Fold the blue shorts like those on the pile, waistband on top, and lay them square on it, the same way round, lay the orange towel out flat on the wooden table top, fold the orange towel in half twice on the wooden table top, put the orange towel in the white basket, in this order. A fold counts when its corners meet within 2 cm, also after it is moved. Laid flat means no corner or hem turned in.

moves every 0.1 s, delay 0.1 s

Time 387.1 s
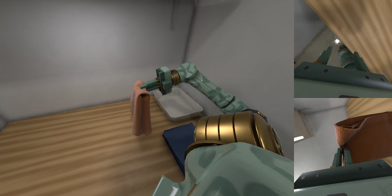C535 R493560348407522472522597506009e596575320 L396597228493600506558500582067e396531154 E446536

R497508498
R498508498500499502500
R498508498499499502500
R498507498499499502500
R499505498500499501500e497505499
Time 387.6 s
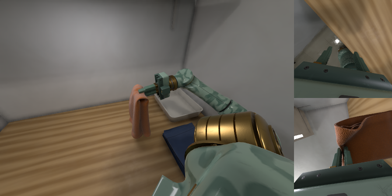C535 R491564347406519470518598506009e595578319 L396597228493600506558500582067e396531154 E446536

R500503499500499501500
R500502500
hold
hold
hold
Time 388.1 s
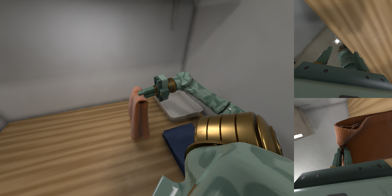C535 R491567347407517469517598505009e594579319 L395598228493600506558500582067e396531154 E446536

hold
hold
hold
hold
hold
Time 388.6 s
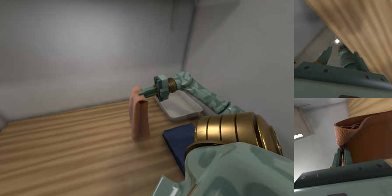C535 R491566347407518469517598505009e594579319 L395598228493600506558500582067e396531154 E446536

hold
hold
hold
hold
hold
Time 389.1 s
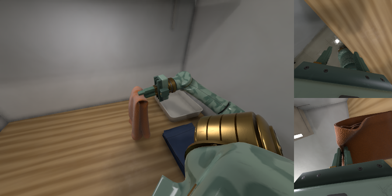C535 R491566347407518469517598505009e594579319 L395598228493600506558500582067e396531154 E446536

hold
hold
hold
hold
R500500499
R500503499
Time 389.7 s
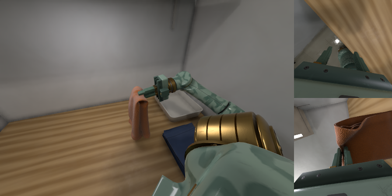C535 R491566347407518469517598505009e594579319 L395598228493600506558500582067e396531154 E446536

R500505499500500500500
R500507500501500499500
R499509499
R498509499500500499500
R497509499500500498500
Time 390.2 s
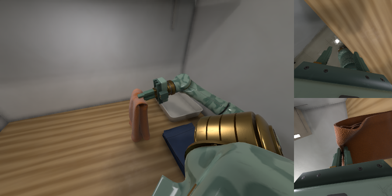C535 R491570346407519469518598506009e595579318 L395598228493600506558500582067e396531154 E446536

R497510499501500498500
R497511498501500498500
R496511498501500498500
R495510498501500497500e497501503
R493510498501500497500e497500504
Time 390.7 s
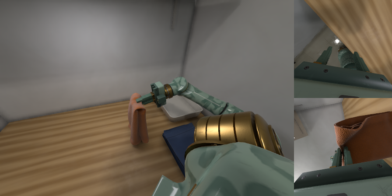C535 R488576346408524469522597507009e595579319 L395598228493600506558500582067e396531154 E446536

R492510497501500498500
R490510496501500498500
R488510496501500497500
R487508496501500497500e498490511
R487507496501500497500e499484513
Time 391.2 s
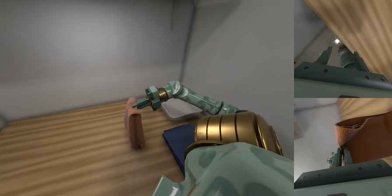C535 R483582344409529469527596509009e593578322 L395598228493600506558500582067e396531154 E446536

R487506495501500497500e499480514
R487504495501500498500e497479515
R486504495501500498500e495479516
R485504495501500497500e493479517
R485502495e492478517
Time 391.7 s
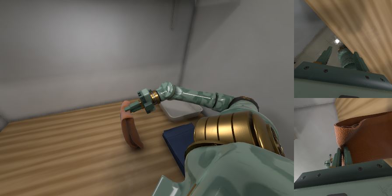C535 R475586341411533470531594510009e592568330 L395598228493600506558500582067e396531154 E446536

R485502495501500498500e491477517
R484503495501500498500e487477518
R484503495501500498500e486477517
R485503495
R486502495500501499500
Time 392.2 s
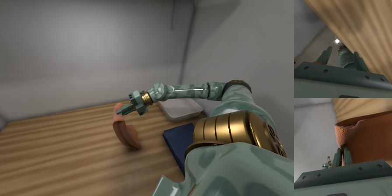C535 R466587338412537470535593512009e585555339 L395598228493600506558500582067e396531154 E446536

R486503495
R486502496
R487502496
R488502496501500500500e486492507
R489502496e488498507 Le501502500
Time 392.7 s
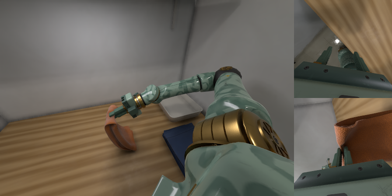C535 R459589336412537471535593512009e576545346 L395598228493600506558500582067e396531154 E446536

R488502496
R488501496
R489502496
R490502497
R491502497
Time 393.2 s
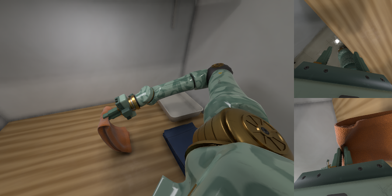C535 R453589333412537471535593512009e570543349 L396596228493600506558499582067e397530153 E446536

R492502497
R493501497
R493501497
R494501498500500499500e492502502
R496501499
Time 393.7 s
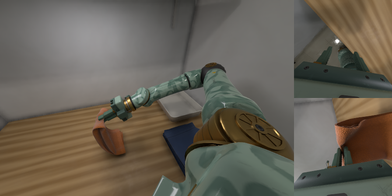C535 R449590332412537471535593512009e565543351 L396597228493600506558500582067e397530153 E446536

hold
hold
hold
hold
hold
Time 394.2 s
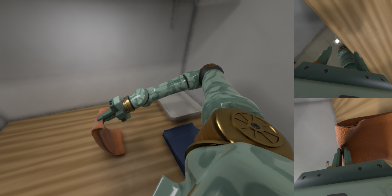C535 R447591332412538471536593512009e564544352 L396597228493600506558500582067e396531154 E446536

hold
Re502504499
hold
Re502506499
Re504510498
hold
